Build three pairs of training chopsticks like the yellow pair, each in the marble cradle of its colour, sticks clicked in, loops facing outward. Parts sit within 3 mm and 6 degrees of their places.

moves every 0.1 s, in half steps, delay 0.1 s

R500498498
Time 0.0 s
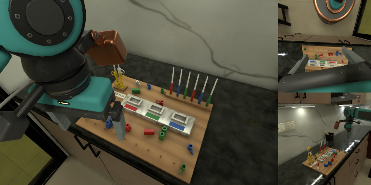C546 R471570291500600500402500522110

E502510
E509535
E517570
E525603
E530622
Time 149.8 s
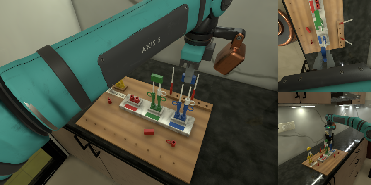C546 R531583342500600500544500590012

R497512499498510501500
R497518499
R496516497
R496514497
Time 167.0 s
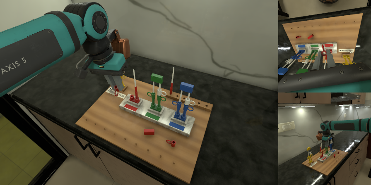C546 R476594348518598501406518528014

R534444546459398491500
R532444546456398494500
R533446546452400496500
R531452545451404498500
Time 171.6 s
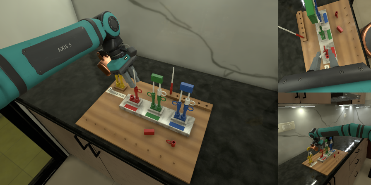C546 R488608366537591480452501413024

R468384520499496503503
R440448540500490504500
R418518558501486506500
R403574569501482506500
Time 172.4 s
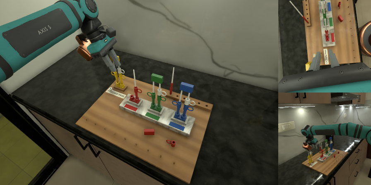C546 R467600381535593486463500407027

R432614546502488506500
R455618530503492503500
R477610514
R490588503
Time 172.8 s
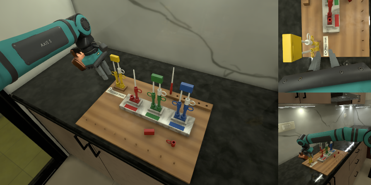C546 R455619390533594489470499405027

R498564499
R499538498
R500520500
hold
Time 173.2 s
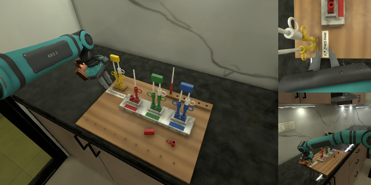C546 R454632391533594490471500404027

R499500498
hold
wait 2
R499506498500498500500
R501514498
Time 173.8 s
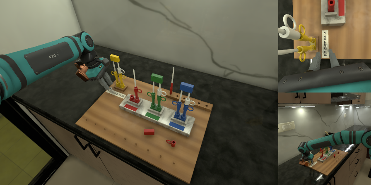C546 R454634391533594490471500404027

R501528498
R502532499
R499530498
R499520498
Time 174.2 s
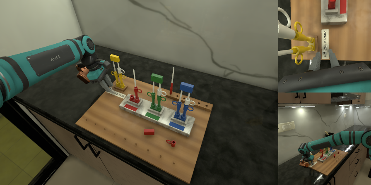C546 R454638391533594490472500404027

R499510498
hold
hold
R499498498500500500473
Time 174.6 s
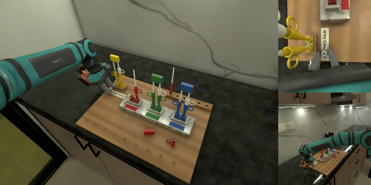C546 R454641391533594490472500404027

hold
hold
hold
hold
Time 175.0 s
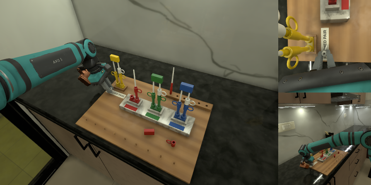C546 R454641391533594490472500404014

hold
R499490498
R499478498
R499448498
R499418498
R501384498
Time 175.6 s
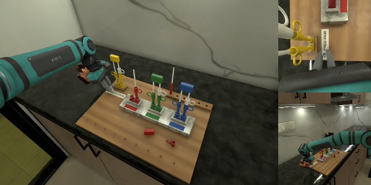C546 R454637391533594490472500404014

R505362494500498500500
R517352487500494500500
R532352474500492500500
R549358461500488500500
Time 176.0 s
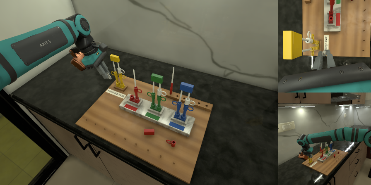C546 R456614390533594491474500404014

R563366450500484500500
R573372445500480500500
R579380440500480500500
R587398433500478500500
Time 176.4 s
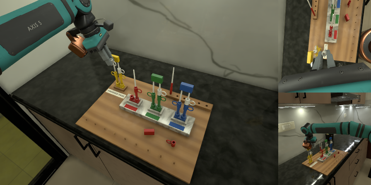C546 R466591381533594495483500401014

R594422427500476498500
R594462426500476498500
R581498437500478498500
R554528458500486498500
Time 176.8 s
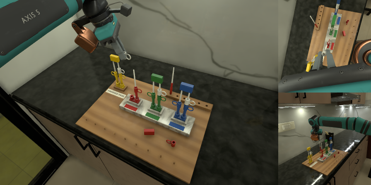C546 R482579370533594499497500400014

R528540478500492498500
R508534490
R500518496
R498504498
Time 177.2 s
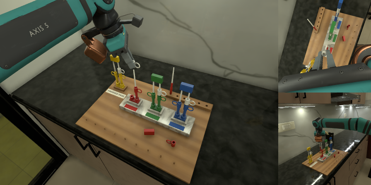C546 R488585366534594501502500400014

hold
R498498498
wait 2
R498502498
R498508498500498498500
R498516498
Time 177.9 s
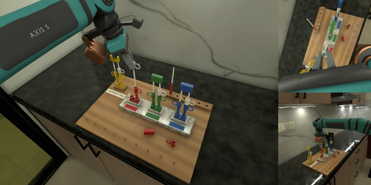C546 R488586366534594501502500400014

R498524498
R498540498
R500558498
R498572498
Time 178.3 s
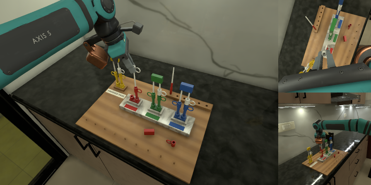C546 R488591365535594501503500400014

R500574498
R498568498
R498556498
R498540498
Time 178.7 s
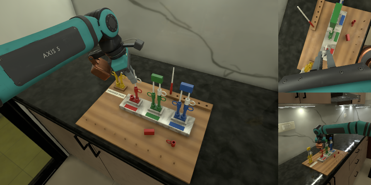C546 R488604365535594501503500400014

R498526500
hold
hold
hold
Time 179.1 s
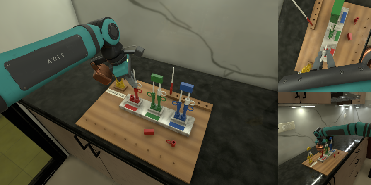C546 R488609366535594501503500400014

R498498498500500500510
hold
hold
hold
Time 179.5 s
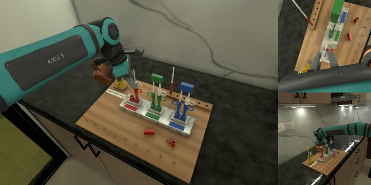C546 R488609366535594501503500400024

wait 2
R500490498
R500478498
R498448498
R498416498
R498380498
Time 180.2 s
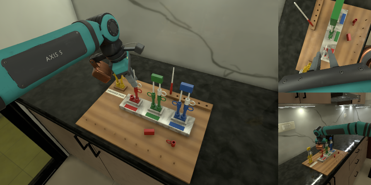C546 R488605365535594501503500400024

R500358498
R504346500500500502500
R518352507500500504492
R553402518500502514500
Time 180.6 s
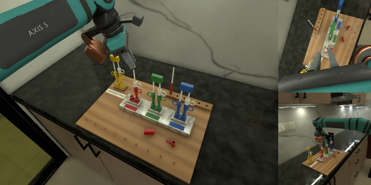C546 R488581366534594501503500400023

R593462531499502524500
R623520542499504532500
R633548545499504534500
R631560543499504532500
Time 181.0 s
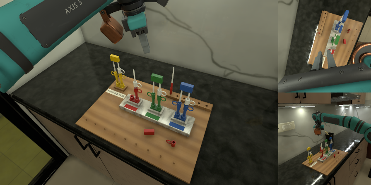C546 R504574371521598500502500400016

R621566540500502530500
R598576533500502524500
R568584522500502518500
R536578512
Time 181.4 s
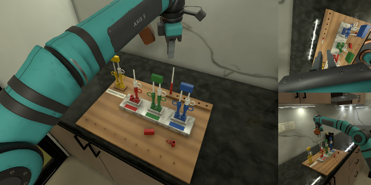C546 R524587378503600500500500400016

R516560504500500504500
R504536500
R500520498
hold
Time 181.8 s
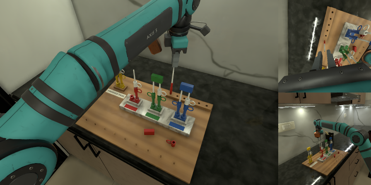C546 R528597379500600500500500400016

hold
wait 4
R496496500
hold
hold
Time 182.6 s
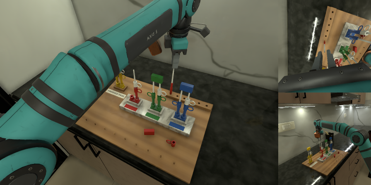C546 R528598379500600500500500400016

R496498498
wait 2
R498504498
R498516498
R498532498
